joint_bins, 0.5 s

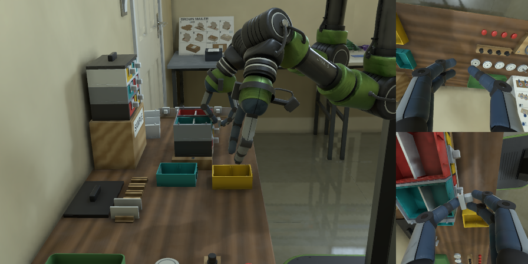R joints -37 -1 111 -27 -75 -144, 456 -7 135, 6 -2 -100, -100 1 -6, 15, tips 0 -11 143, 12 26 148, -12 16 146. L joints 26 -5 130 -30 -93 -119, 412 424 216, 25 0 -97, -2 100 -1, 21, tips 0 20 145, 12 -19 147, -12 -19 147. Torso joints 667. Base. Camera 440 1188 542, 6 -94 -35, -100 -6 -3

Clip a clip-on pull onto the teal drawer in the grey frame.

128 128 127 128 129 128 0 128 130 127 128 125 127 128 128 128 128 128 127 128 128 128 44 128 128 128 128 128 128 128 128 128 128 128 128 128
